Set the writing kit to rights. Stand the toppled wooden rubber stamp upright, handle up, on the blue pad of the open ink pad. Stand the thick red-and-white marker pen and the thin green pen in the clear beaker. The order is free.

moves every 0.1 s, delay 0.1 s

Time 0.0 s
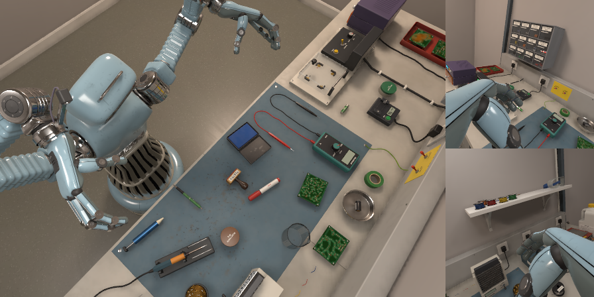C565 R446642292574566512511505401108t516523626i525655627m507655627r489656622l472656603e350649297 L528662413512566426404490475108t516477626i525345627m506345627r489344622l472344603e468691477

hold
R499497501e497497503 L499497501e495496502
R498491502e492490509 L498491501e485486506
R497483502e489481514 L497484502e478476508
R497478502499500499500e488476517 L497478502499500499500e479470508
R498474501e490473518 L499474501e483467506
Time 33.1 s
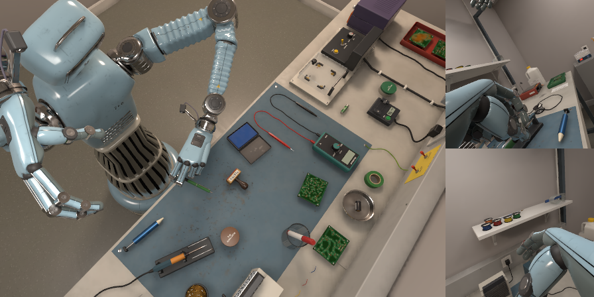C565 R446609292574566512512505401108t516523626i525655627m507655627r489656622l472656603e340609316 L471703320471589465521541589004t516423626i526403627m506403627r490436558l478438551e502655438

L541487485498489514500
L540488485498489514500
L540488485498488515500
L540487485497488515500
L540488486498488514500
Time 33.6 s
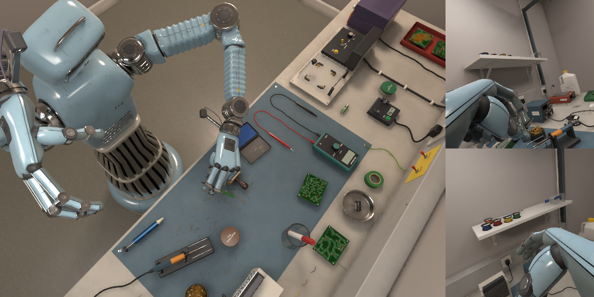C565 R446609292574566512511505401108t516523626i525655627m507655627r489656622l472656603e340609316 L493696311455577454488545588004t516423626i526403627m506403627r490436558l478438551e504660436

L540488486498488514500
L540488485498488514500
L540488485498488514500
L539488485498488514500
L539488485498488514500
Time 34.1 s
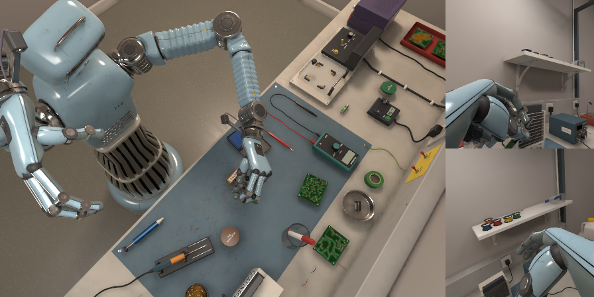C565 R446609292574566512511505401108t516523626i525655627m507655627r489656622l472656603e340609316 L515688303447561441457541581004t516423626i526403627m506403627r490436558l478438551e506662430

L539487485498488515500
L539487485498488515500
L539489485498488514500
L539490485498488514500
L539493484499488514500
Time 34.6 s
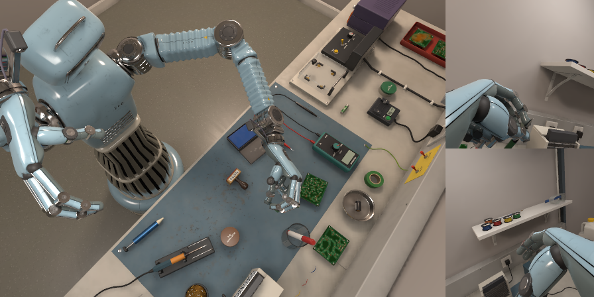C565 R446609292574566512511505401108t516523626i525655627m507655627r489656622l472656603e340609316 L537681294446543427431528567004t516423626i526403627m506403627r490436558l478438551e507662419

L540497484499488514500
L539504485498488514500
L536511485498488514500
L530515487499490512500
L523514490499492510500
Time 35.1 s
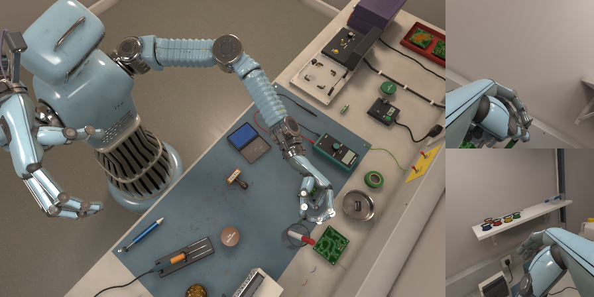C565 R446609292574566512511505401108t516523626i525655627m507655627r489656622l472656603e340609316 L559680285453526415414508550004t516423626i526403627m506403627r490436558l478438551e506661403

L513509494
L504504498501497501500
hold
hold
L500515501499500499500
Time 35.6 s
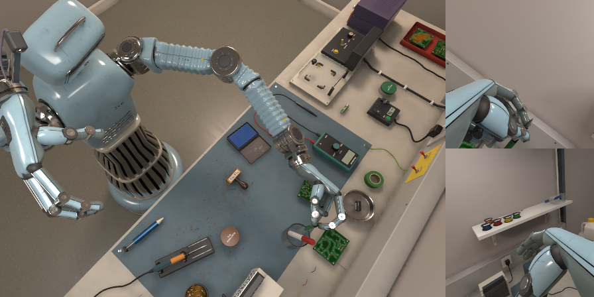C565 R446609292574566512511505401108t516523626i525655627m507655627r489656622l472656603e340609316 L566684282458521412410500543004t516423626i526403627m506403627r490436558l478438551e505663396

L500530502498500499500
L501538502498500498500
L500538501498500498500
L499536500498500499500
L499532499
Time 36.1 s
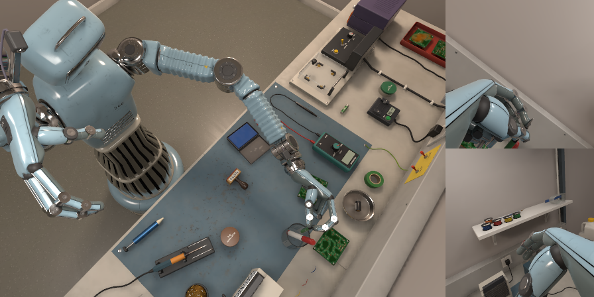C565 R447609292574566512512505401108t516523626i525655627m507655627r489656622l472656603e340609316 L566699283458520411410503543004t516423626i526403627m506403627r490436558l478438551e506677396

L499525500
L499517500
L500509500
Li498506498r500499499
hold
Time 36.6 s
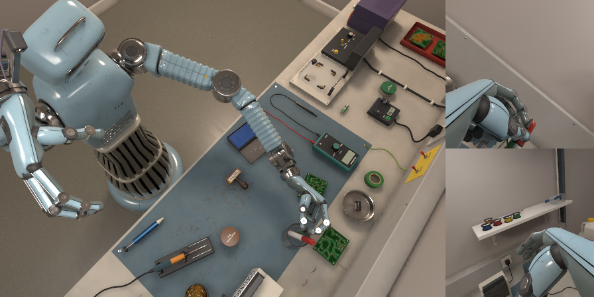C565 R446609292574566512511505401108t516523626i525655627m507655627r489656622l472656603e340609316 L566711283458519411410504543004t517423626i526403627m506403627r490436558l478438551e504686393

hold
Lt501496499i500503499m500502500
Lt500499500i501500500m500501500r500501500
Lt500502500i500498500m500498500
Lt500504500i500496500m500496500
Lt500507501i501487500m500487500r500500502l500500502
Lt500509499i500488500m500488500r500501505l500500504
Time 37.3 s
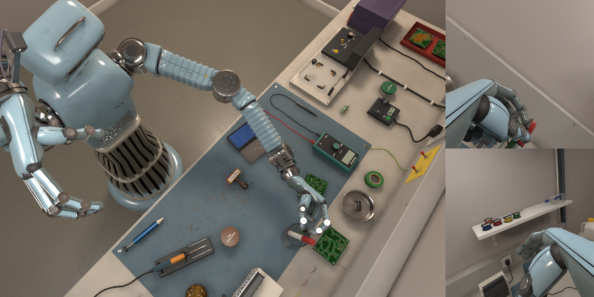C565 R446609292574566512511505401108t516523626i525655627m507655627r489656622l472656603e340609316 L566712283458519411410504543009t517425627i526400627m507401627r491437558l478438551e504686393

Lt499508500i500492500m500492500r500500510l501501504
Lt500502500i499498500r500500508l502501507
Lr500500505l501500504
Lt500499499r500500503l500499503
Lt500498498r500500503l500500502
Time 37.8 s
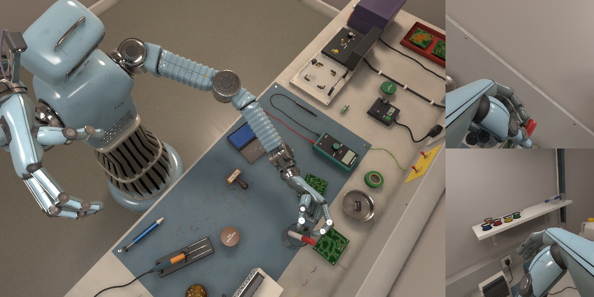C565 R446609292574566512511505401108t516523626i525655627m507655627r489656622l472656603e340609316 L566712283458519411410504543029t516435629i526389627m507389627r491437568l479439559e504686393

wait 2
Ll501500501
Ll501500501
Ll501500501
hold
L500492501t500509501i500491500m500491500l501500501
L500478502
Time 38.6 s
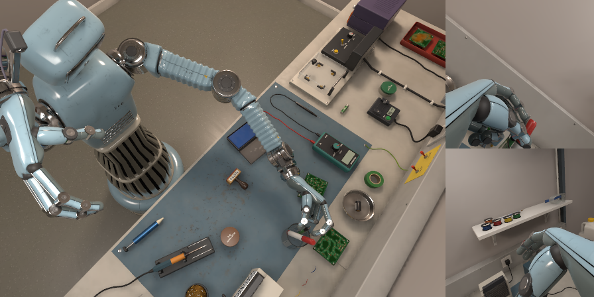C565 R446609292574566512511505401108t516523626i525655627m507655627r489656622l472656603e340609316 L566711283458519411410504543028t516433627i525388627m507389627r491437571l479439562e504686393

L499470503500502497500
L496471505501507494500
L494479508502511491500m500499500
L490488512502512489500
L486496513502513489500
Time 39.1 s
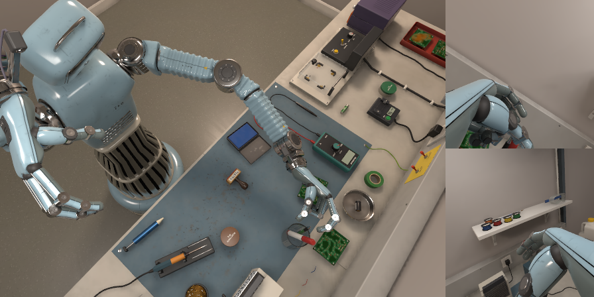C565 R446609292574566512511505401108t516523626i525655627m507655627r489656622l472656603e340609316 L564698286451526417416512553045t516442628i526380627m507380627r491437571l480439562e506676396

L485501513503514489500
L485502513503514488500
L485503513502514488500
L484504513502514489500
L483505513502514489500
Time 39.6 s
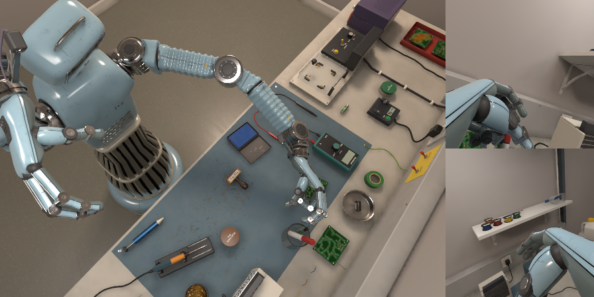C565 R446609292574566512512505401108t516523626i525655627m507655627r489656622l472656603e340609316 L555700294439542433437526573045t516442628i526380627m507380627r491437571l480439562e506674399

L482505513502514489500
L481506513502514488500
L481505513502513488500
L481505513503513489500
L481506513503514489500
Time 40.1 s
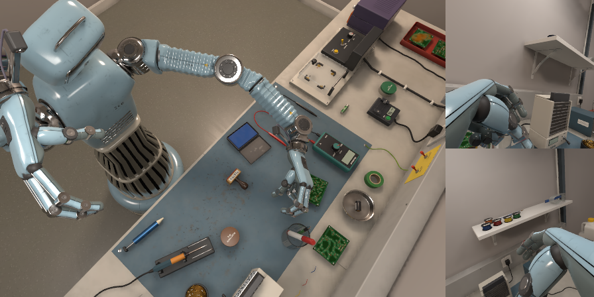C565 R447609292574566512511505401108t516523626i525655627m507655627r489656622l472656603e340609316 L545704302435559451465533587045t516442628i526380627m507380627r491437571l480439562e507674400

L482507512502514488500
L483507511502514489500
L483506511502514489500
L483506511502514488500
L484507511503513488500
